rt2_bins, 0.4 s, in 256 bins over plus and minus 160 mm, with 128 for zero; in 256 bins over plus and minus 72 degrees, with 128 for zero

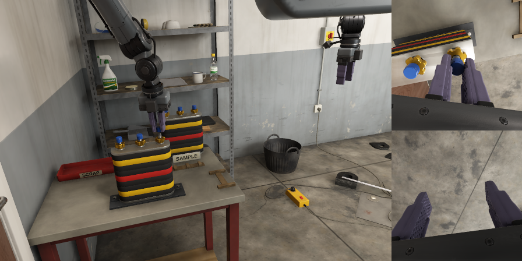R 360 -300 348, 0 0 -100, 65 -76 0, 76. L 205 437 261, 13 -3 -99, -21 -98 0, 18. Base. Camera -668 359 573, 93 -5 -36, -7 -100 -5

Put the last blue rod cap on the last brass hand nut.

0 128 128 128 128 128 128 49 128 129 121 128 128 128 254 128 128 128
